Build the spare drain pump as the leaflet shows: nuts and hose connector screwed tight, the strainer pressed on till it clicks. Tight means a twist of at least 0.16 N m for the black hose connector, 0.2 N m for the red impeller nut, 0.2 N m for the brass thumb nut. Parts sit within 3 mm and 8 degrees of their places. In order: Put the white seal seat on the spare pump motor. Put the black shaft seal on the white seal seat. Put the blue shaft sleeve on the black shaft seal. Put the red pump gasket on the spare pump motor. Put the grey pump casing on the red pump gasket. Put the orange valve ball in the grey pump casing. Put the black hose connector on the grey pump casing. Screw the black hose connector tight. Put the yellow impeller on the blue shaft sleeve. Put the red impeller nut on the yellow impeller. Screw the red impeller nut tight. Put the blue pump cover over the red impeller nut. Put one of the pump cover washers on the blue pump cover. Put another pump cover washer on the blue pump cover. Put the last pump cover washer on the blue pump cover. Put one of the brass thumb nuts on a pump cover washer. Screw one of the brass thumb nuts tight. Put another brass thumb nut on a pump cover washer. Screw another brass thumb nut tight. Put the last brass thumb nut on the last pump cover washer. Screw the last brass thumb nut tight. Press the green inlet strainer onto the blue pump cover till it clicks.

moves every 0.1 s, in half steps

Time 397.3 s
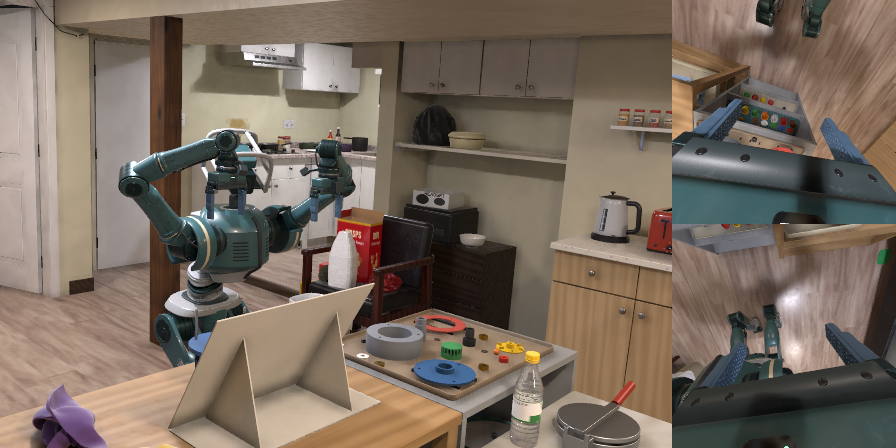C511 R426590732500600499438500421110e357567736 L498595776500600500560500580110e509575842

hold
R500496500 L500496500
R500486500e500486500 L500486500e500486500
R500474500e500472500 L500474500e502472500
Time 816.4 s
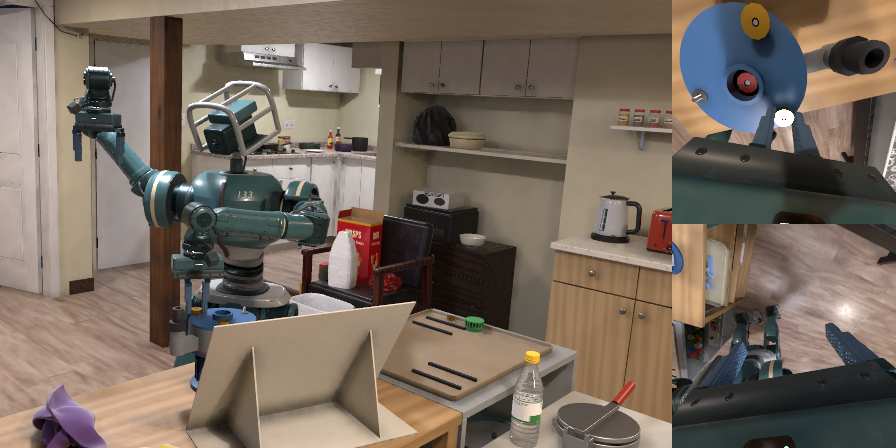C511 R344552702500600499402500521110e318528766 L428625616500600500404500470024e488581659

L500500500500534500500
L500500500500534500500
L498500500500534500500
L498500500500534500500
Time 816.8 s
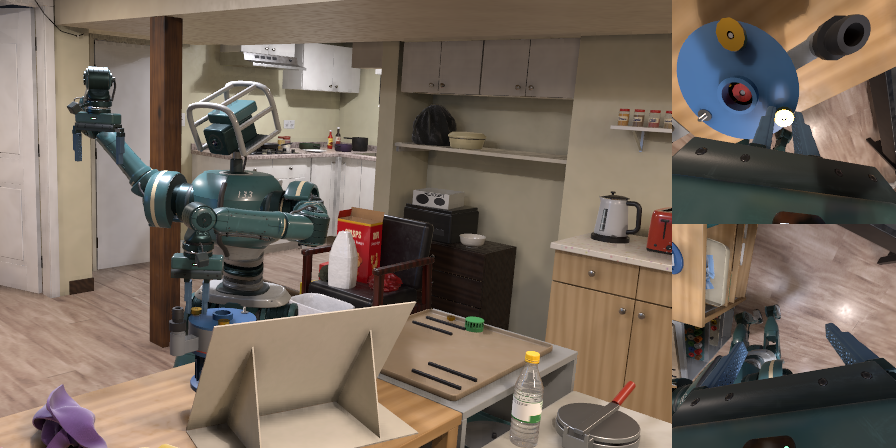C511 R344552702500600499402500521110e318528766 L428625616500600500400500495024e488581659

L498500500498534500500
L498500500498536500500
L498500500500540500500
L498500500500562500500
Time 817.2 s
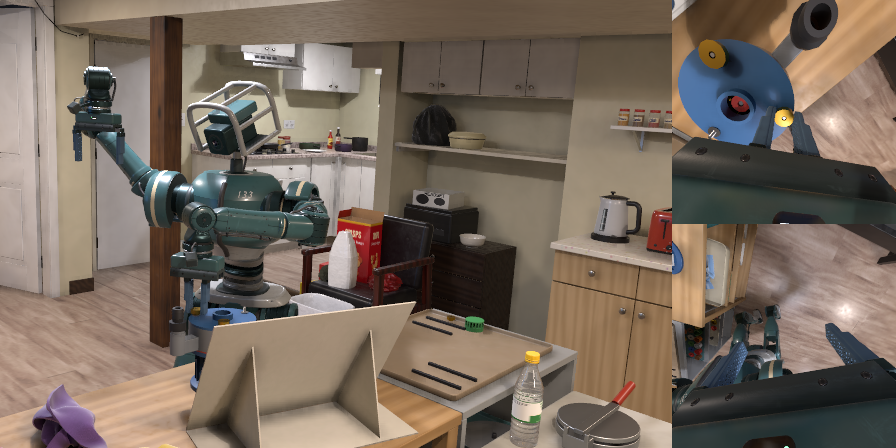C511 R344552702500600499402500521110e318528766 L428625616500600500403500523024e488580659

L498500500498588500500
L498500500498600500500
L498500500498602500500
L498500500498604500500
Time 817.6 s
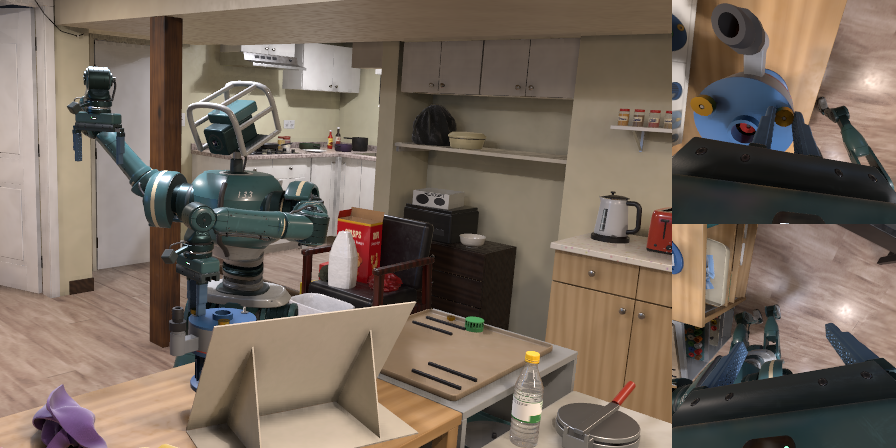C511 R344552702500600499402500521110e318528766 L428625616500600500439500579024e488580659

L498500500498606500500
L498500500500604500500
L498500500500604500500
L498500500498604501500
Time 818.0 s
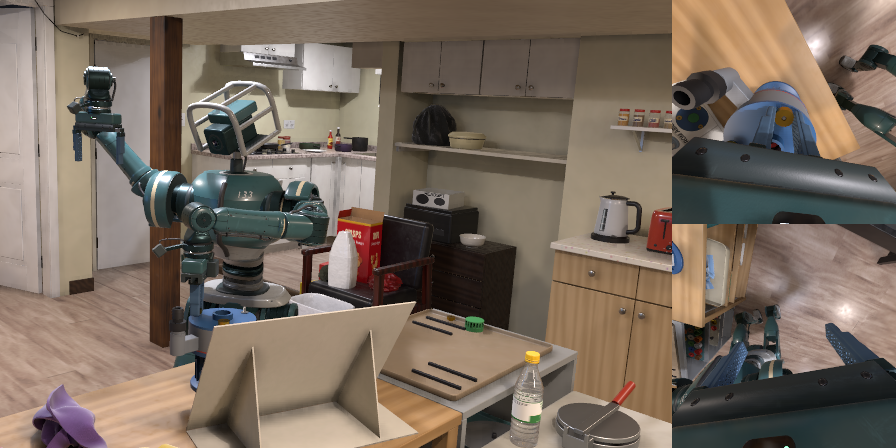C511 R344552702500600499402500521110e318528766 L428625615500600500512500599024e488580659

L498500500498600501500
L498500500500578500500
L498500501500552500500
L498500501500530500500
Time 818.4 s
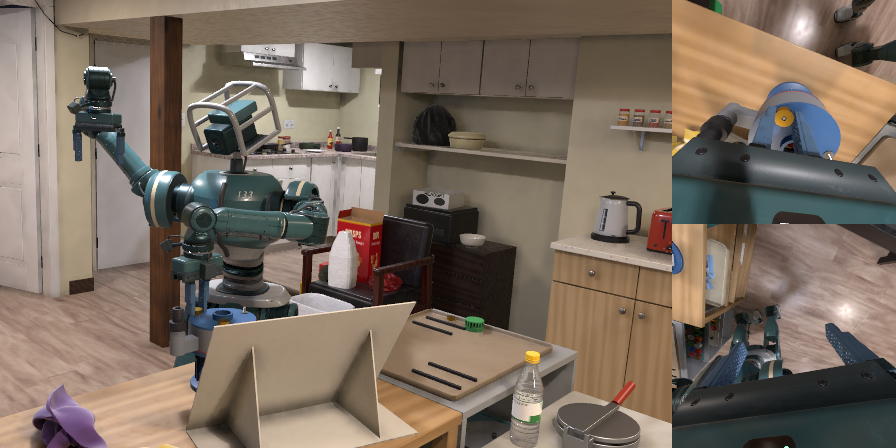C511 R344552702500600499402500521110e318528766 L428625615500600500564500577024e488580659

L498500501500518500500
L498500501500514500500
L498500501500514500500
L498500501500514500500
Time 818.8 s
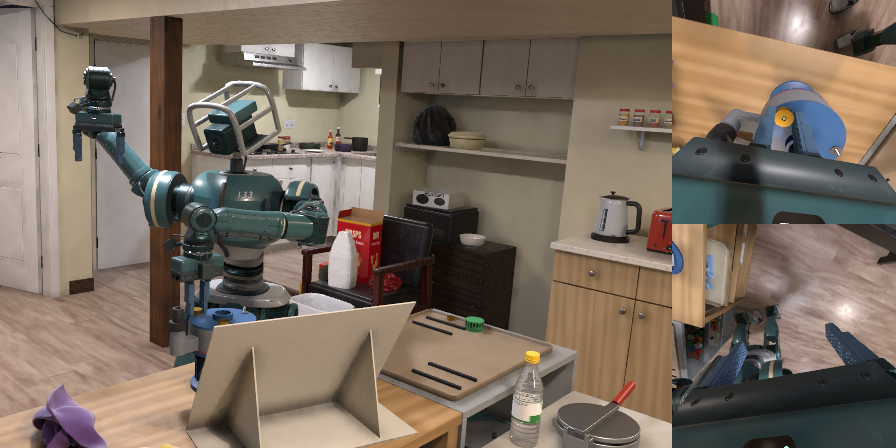C511 R344552702500600499402500521110e318528766 L428625615500600500572500569024e488580659

L498500501500512500500
L500500500500500500500
hold
hold
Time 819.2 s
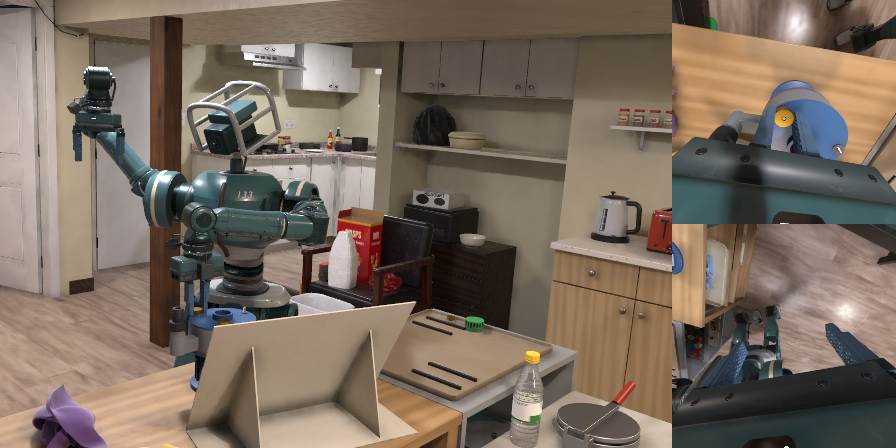C511 R344552702500600499402500521110e318528766 L428625615500600500574500567024e488580659

hold
hold
L500500500500506500500
L500500500500514500500
L500500500500514500500
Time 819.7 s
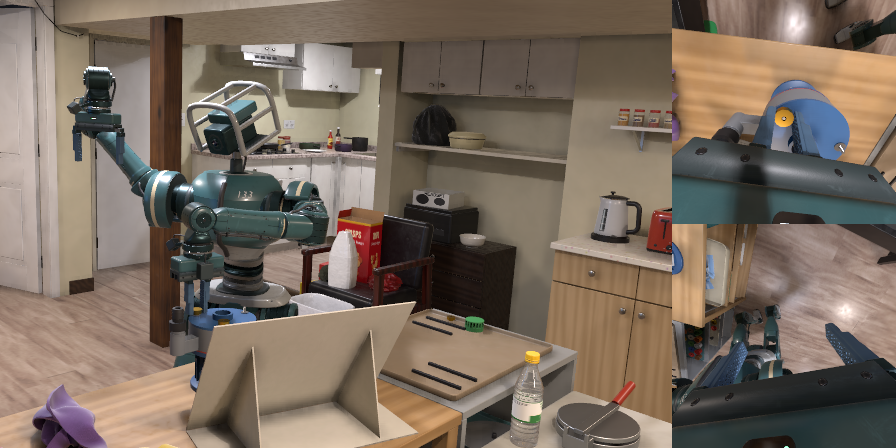C511 R344552702500600499402500521110e318528766 L428625615500600501578500563024e488580659

hold
hold
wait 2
L500500500500500500514
L500500500500500500511
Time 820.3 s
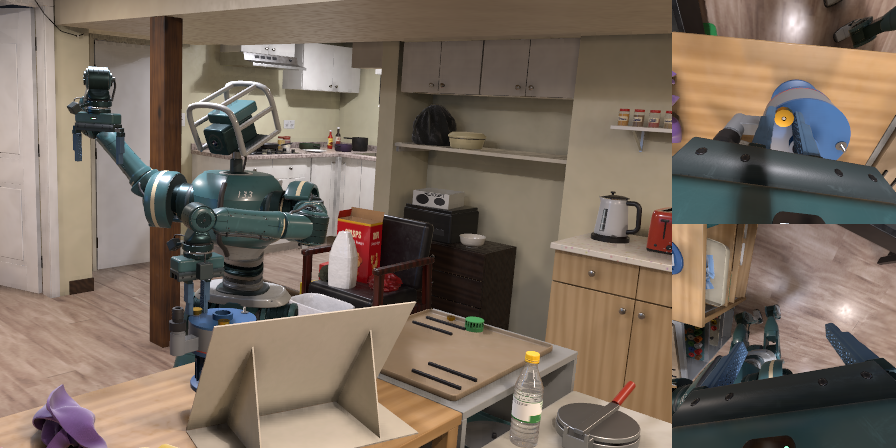C511 R344552702500600499402500521110e318528766 L428625615500600501578499562029e488580659

hold
hold
L500490500
L500470500
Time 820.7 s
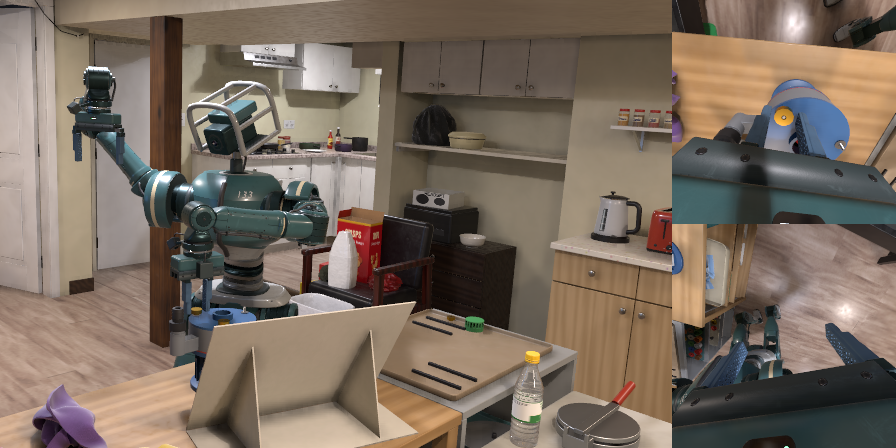C511 R344552702500600499402500521110e318528766 L428624615500600501579499562035e488580659

L507458504
L522458510
L545468519
L569478530
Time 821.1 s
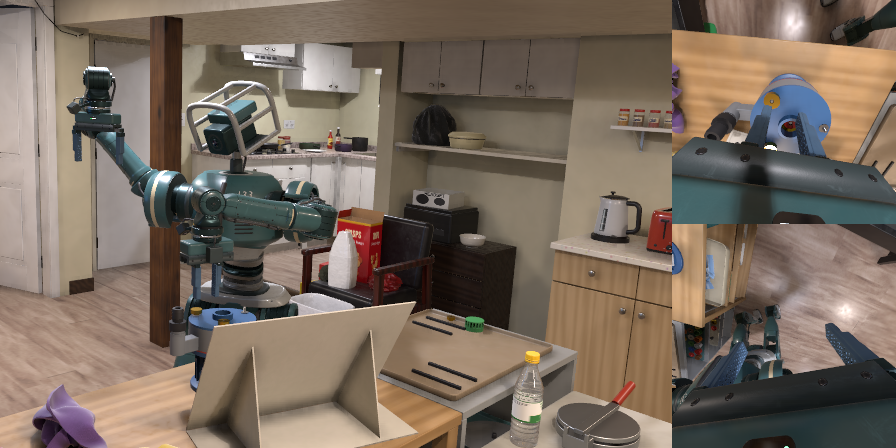C511 R344552702500600499402500521110e318528766 L435616618500600500579500562035e493576660

L580488536500500500500
L576494535
L557498527500500500500
L539500518
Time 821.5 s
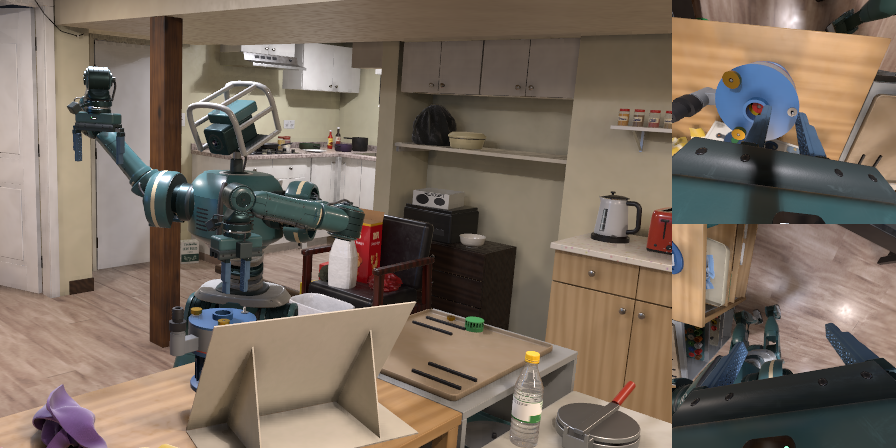C511 R344552702500600499402500521110e318528766 L449614625500600499579501562035e510577664

L522500510
hold
hold
hold
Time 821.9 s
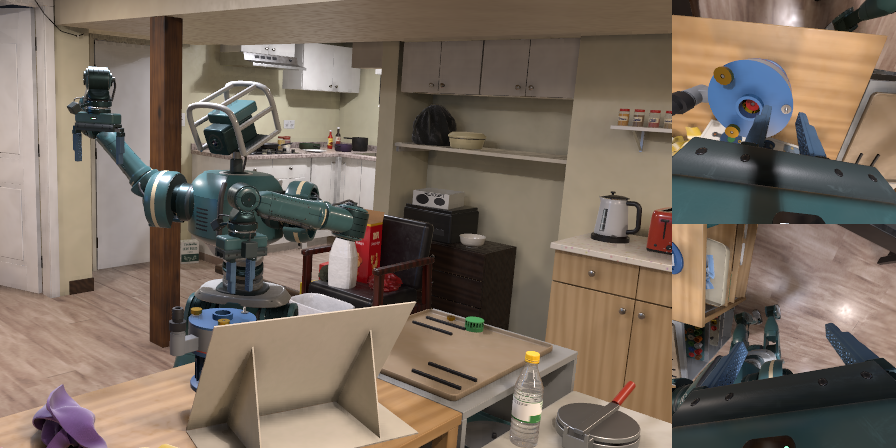C511 R344552702500600499402500521110e318528766 L451614626500600500579500562035e513577665

B499502498
B496507494
B491514487
B486521481
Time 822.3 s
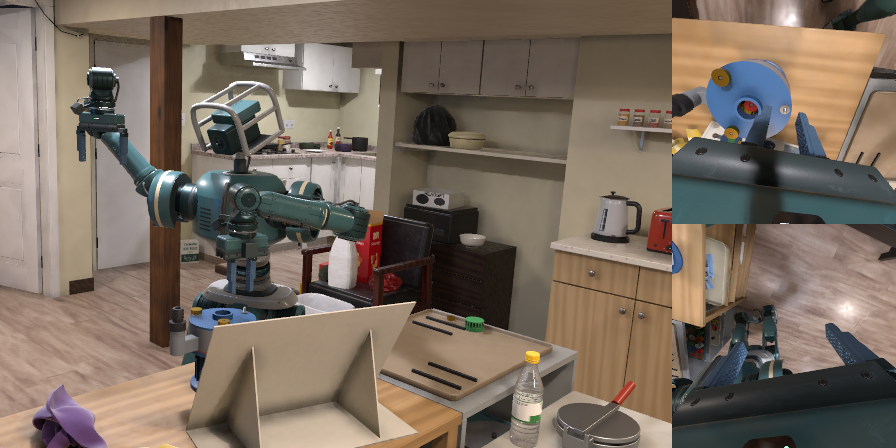C511 R347552706500600500403500523110e321528769 L452614627500600500580500560035e514577665

B482527475
L501500502 B480531472
B478533470
B478534469
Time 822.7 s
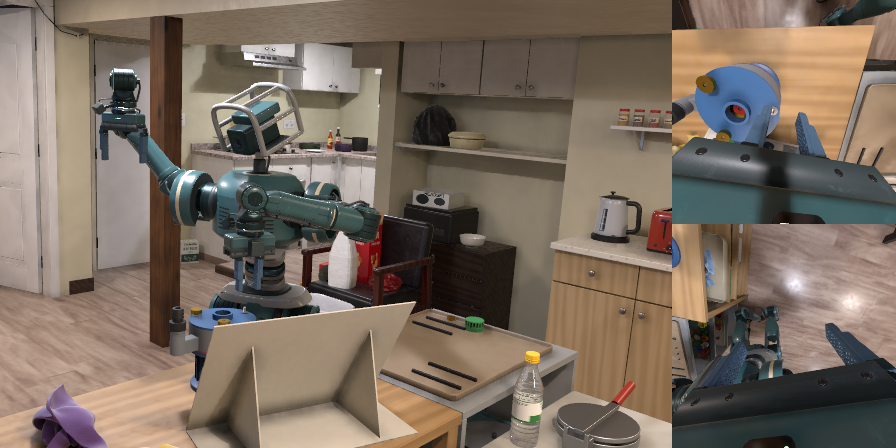C511 R357552719500600500405500531110e337528784 L456614631500600500585500553035e520577664

B479533469
B481530472
B484525476
B487520482
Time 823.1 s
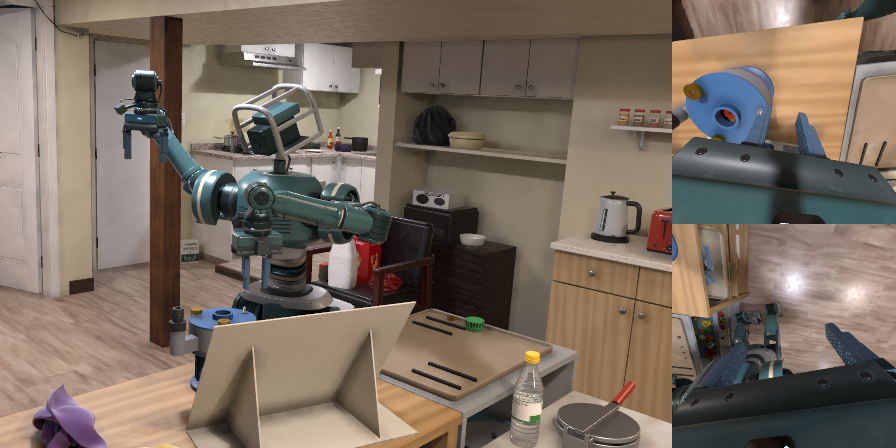C511 R368552730499600499408500539110e354528797 L459614635500600500589500546035e526577662

B491513488
hold
hold
hold
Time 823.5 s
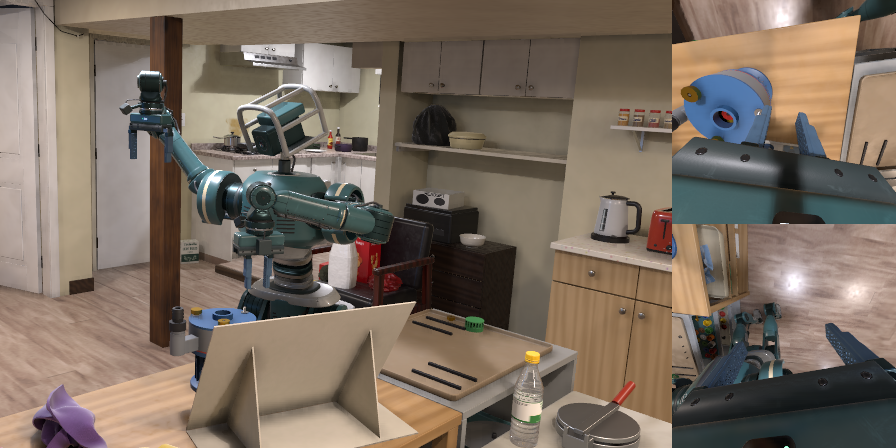C511 R370552732500600499408500540110e358528800 L459614635500600500590500544035e528577661

hold
hold
hold
hold
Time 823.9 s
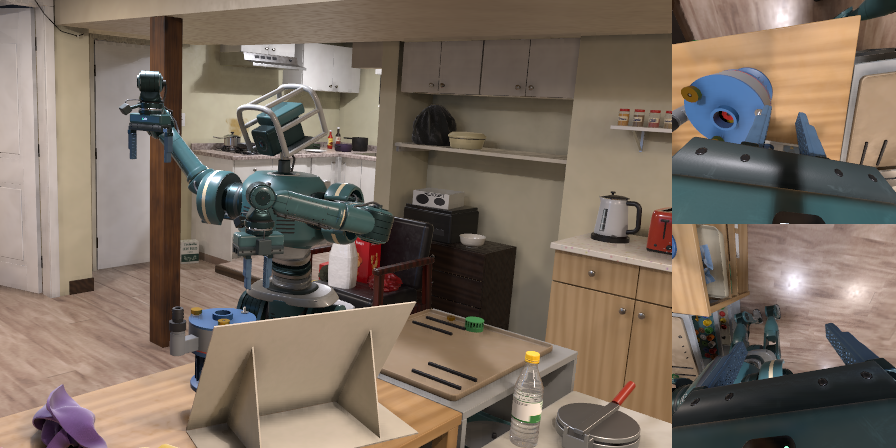C511 R370552732500600500408500540110e358528800 L460614635500600500590500544035e528577661

L511504497499492506510
L527506492497480512500
L543510486498470518500
L550512482497464522500
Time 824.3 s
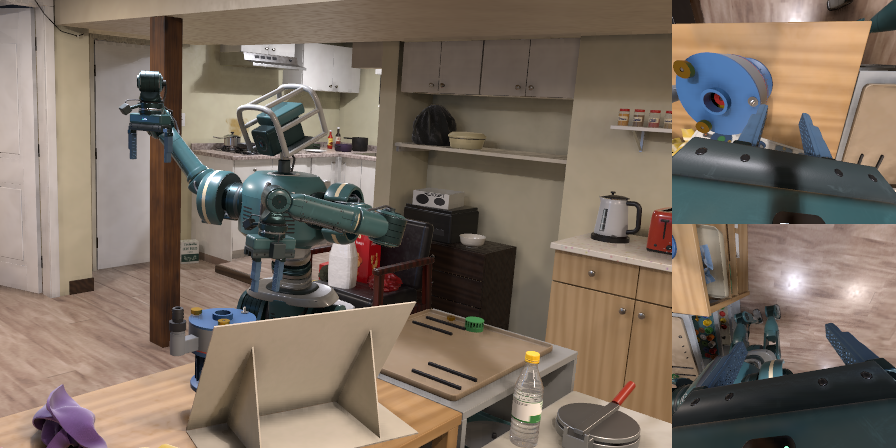C511 R370552732500600500408500540110e358528800 L466616633490599497581510558045e536579663

L552514480498462526500
L554514481500460527500
L556514481501460527500
L556514481503460528500
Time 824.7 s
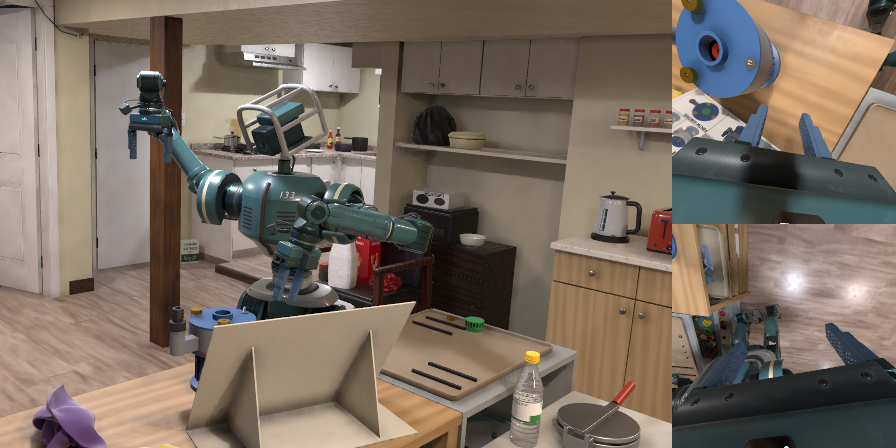C511 R370552732500600500408500540110e358528800 L478619629472596491557524579045e553584671

L556512481505460528500
L557512479507462531500
L557510479509464531500
L556512481511464530500
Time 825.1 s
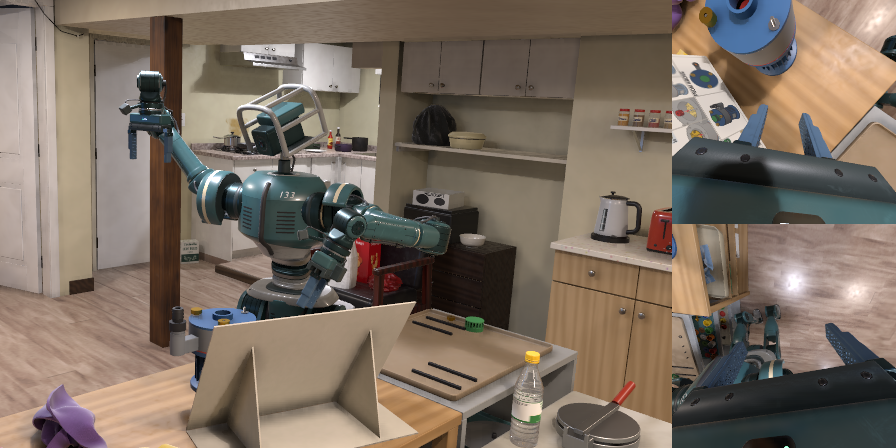C511 R370552732500600500408500540110e358528800 L490622625455588486526528592045e567587681

L557512479513464530500
L559512480513464532500
L559510480515466533500
L558510482516468533500
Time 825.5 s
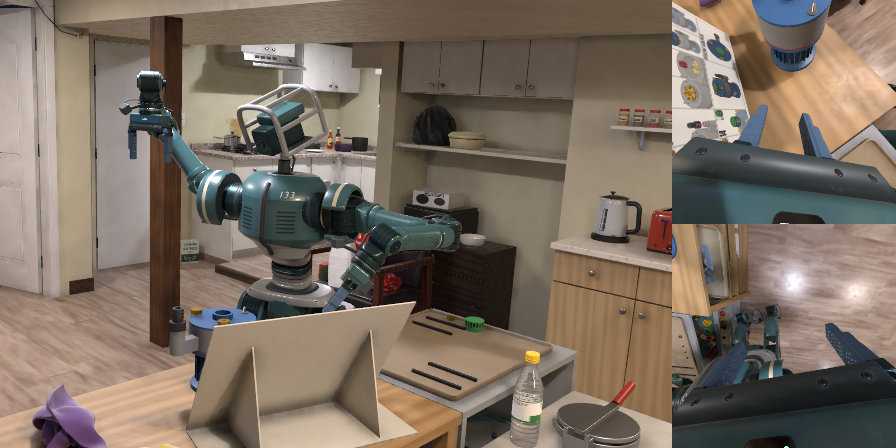C511 R370552732500600499408500540110e358528800 L503624621440577481495521598045e577587692

L557512479519470532500
L557512479519470532500
L559510480520472534500
L558510482522474534500
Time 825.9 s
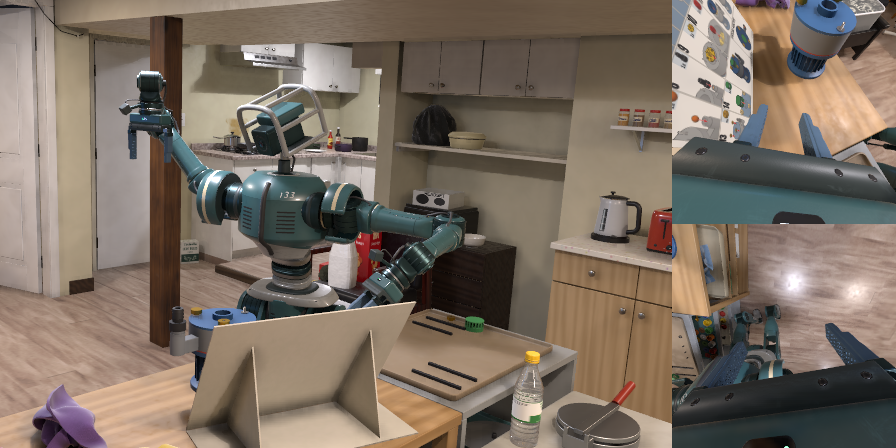C511 R370552732500600499408500540110e358528800 L515626616427564477471502596045e581586699

L558512482522474534500
L558512482524476535500
L558510482526478535500
L556510481527480533500
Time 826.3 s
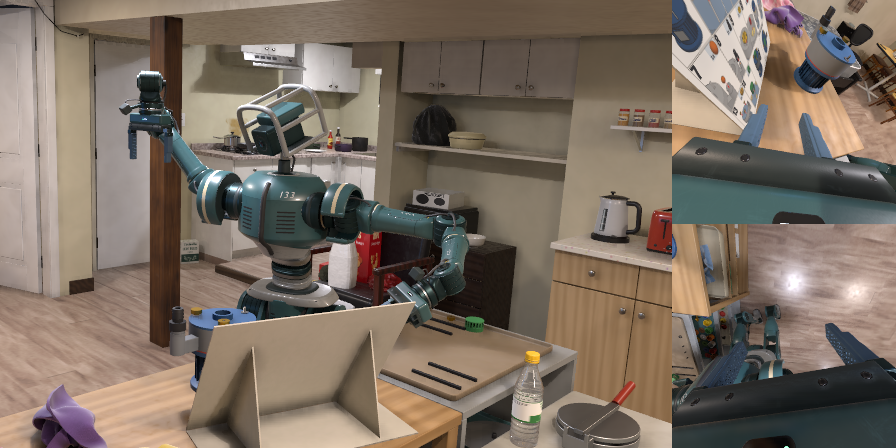C511 R370552732500600499408500540110e358528800 L528629613417548473457475587045e582586701

L551510478527482533500
L545510476525486533500
L535510476518490525500
L525510475514492518500
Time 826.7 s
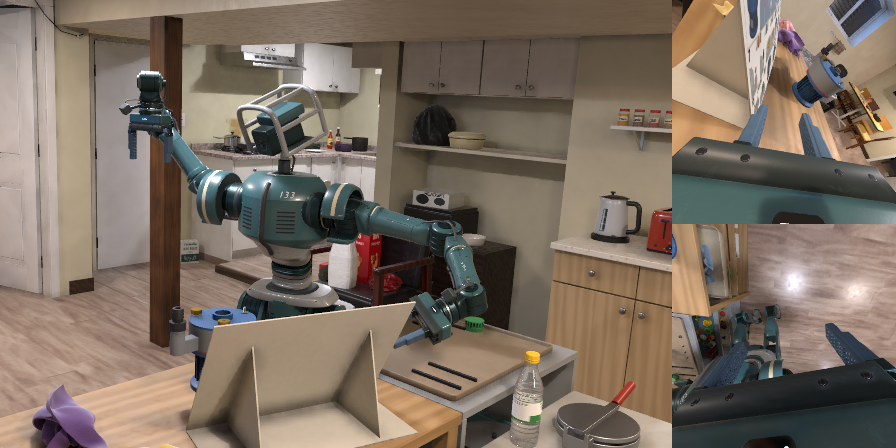C511 R370552732500600499408500540110e358528800 L537631608410534471457453577045e579590696

L519514472
L517516465e467520459
L512516460500500500500
L508516459
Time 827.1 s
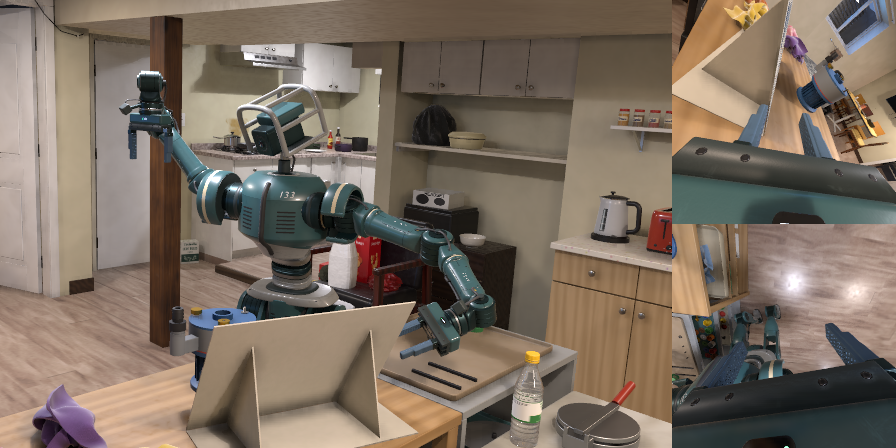C511 R370552732500600499408500540110e358528800 L540634600410532471458450575045e572595687

L504516466
L502510474
L501506486
hold
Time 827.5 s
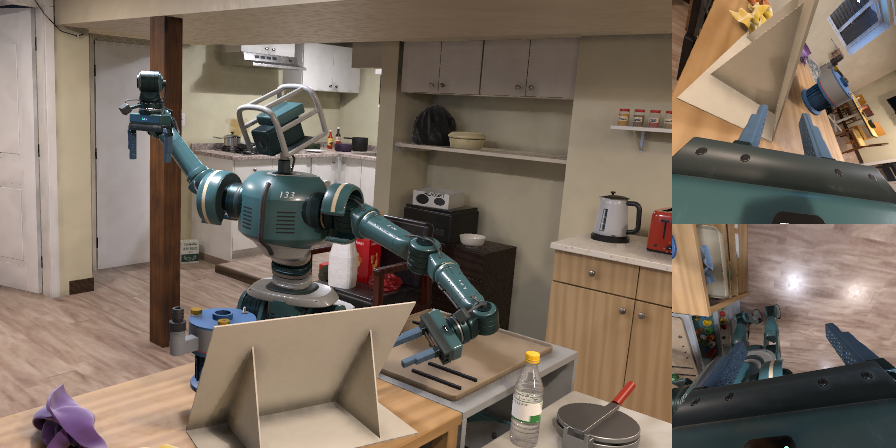C511 R370552732500600500408500540110e358528800 L541636596410532471458450575045e563599679

hold
hold
hold
L495502497
L489504495
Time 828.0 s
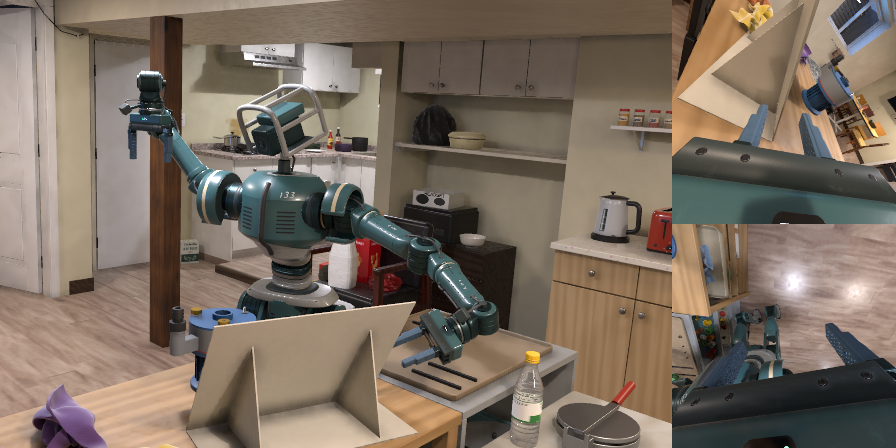C511 R370552732500600500408500540110e358528800 L540636596410532471458450575045e563599679

L481506493
L475508492
L471510491
L468512490
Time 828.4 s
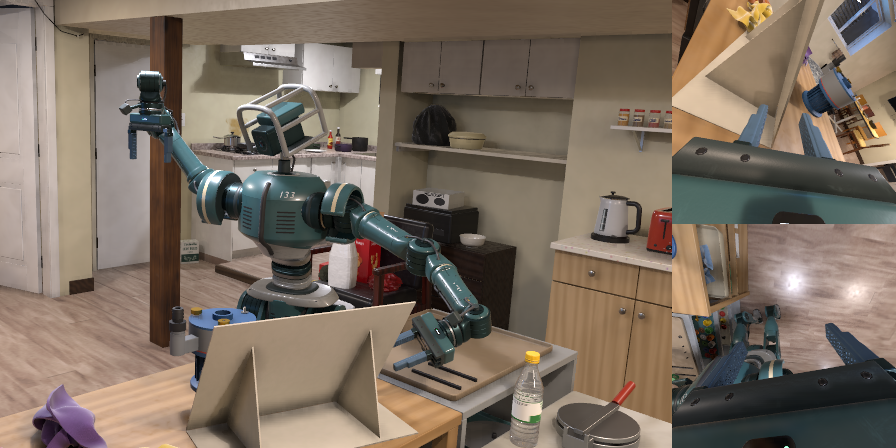C511 R370552732500600500408500540110e358528800 L535638594410532471458450575045e562600679

L469512490
L471510491
L479508493
L487506495
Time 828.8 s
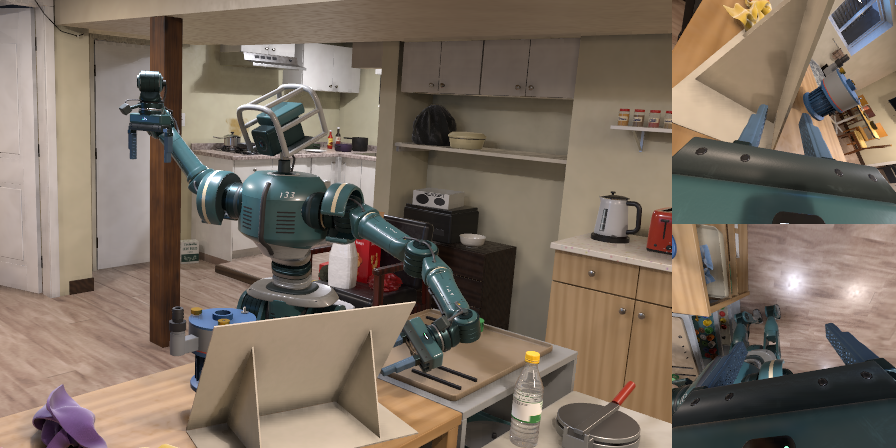C511 R370552732500600500408500540110e358528800 L529640592410532471458450575045e560601678

L494502499
hold
hold
L500500500500500500460
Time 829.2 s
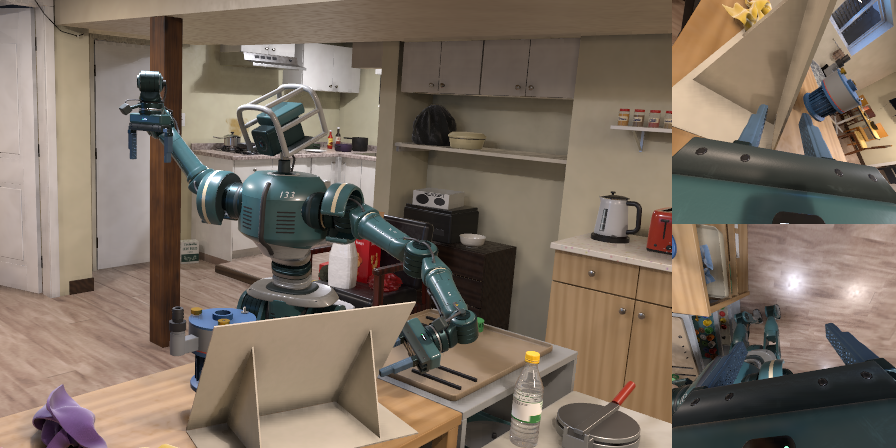C511 R370552732500600500408500540110e358528800 L529640592410532471458450575045e560601678

L500500500500500500460
L500500500500500500460
hold
hold
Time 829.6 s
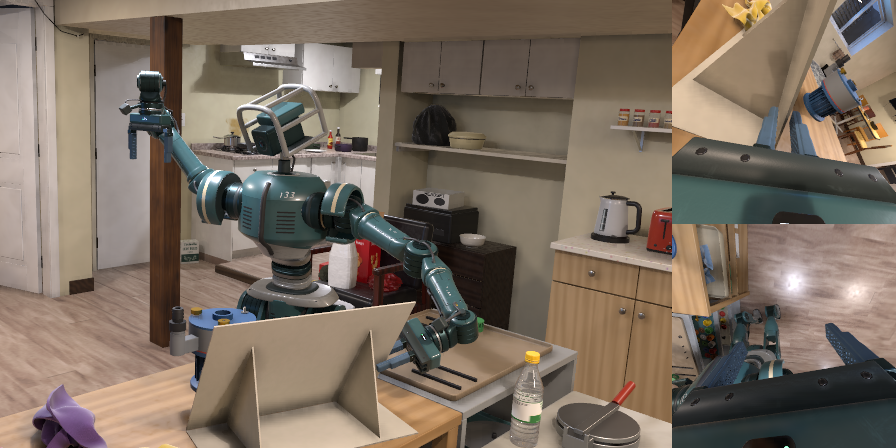C511 R370552732500600500408500540110e358528800 L529640592410532471458450575014e560601678

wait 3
L500500500
hold
hold
L498500501
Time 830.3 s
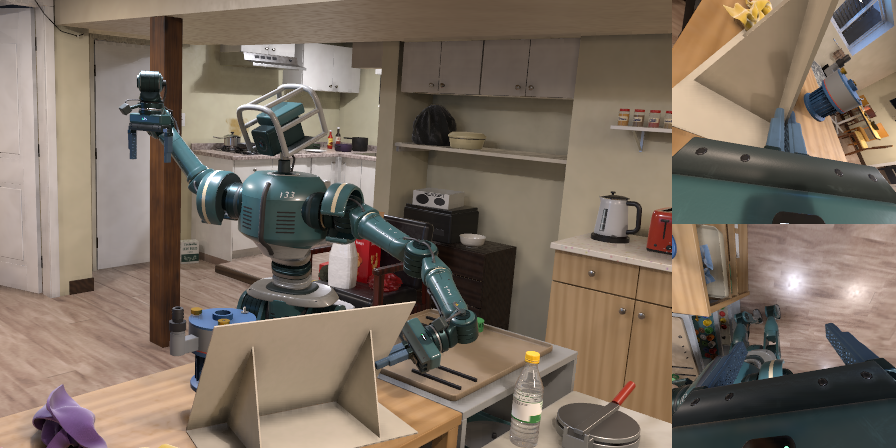C511 R370552732500600500408500540110e358528800 L529640592410533471457450575003e560601678

L495500505500498500500
L491500510500496500500
L488500516500496500500
L485500519500496500500
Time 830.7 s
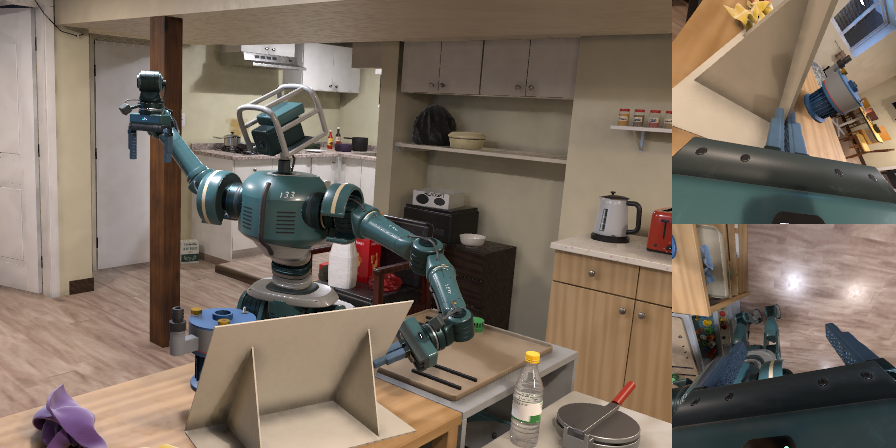C511 R370552732500600500408500540110e358528800 L527640593411533468455450574003e566600682

L480500522502494500500
L477500527502494500500
L476500529502492500500
L474500531500492500500
